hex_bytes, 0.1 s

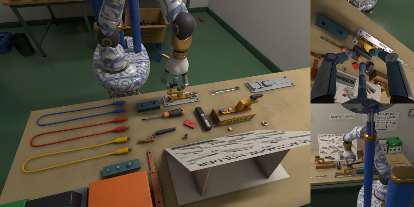R 88 461 471, 0 100 -1, 97 1 25, 38, tips 0 -26 147, 24 13 147, -23 14 146. Base. Camera 583, 1 78 62, 100 -1 0

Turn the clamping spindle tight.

7FC7DE7F681080FAE0BD4800800800800800800800800800800800800
